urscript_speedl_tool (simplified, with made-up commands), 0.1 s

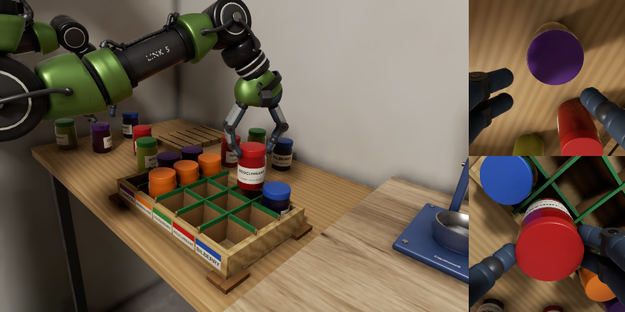R 50 219 591, 0 100 1, -98 0 -19, 46, tips 0 -31 145, 12 33 147, -12 32 146. L -380 257 909, 0 100 -1, 48 1 88, 56, tips 0 37 145, 12 -36 146, -12 -36 146. Base. Camera 380, 2 38 93, 100 -5 0

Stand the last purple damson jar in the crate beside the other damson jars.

right: speedl(in_tool([0.000, 0.000, 0.000, 0.00, 0.00, 0.00]), a=5)
right: rq_move(191)
right: set_thumb([0.000, 0.000, 0.000])
right: set_index([0.000, 0.000, 0.000])
right: set_middle([0.000, 0.000, 0.000])
left: speedl(in_tool([0.027, 0.009, 0.002, 0.00, 0.00, 0.00]), a=5)
left: rq_move(141)
left: set_thumb([0.000, 0.000, 0.000])
left: set_index([0.000, 0.000, 0.000])
left: set_middle([0.000, 0.000, 0.000])
set_base([0.000, 0.000, 0.00])
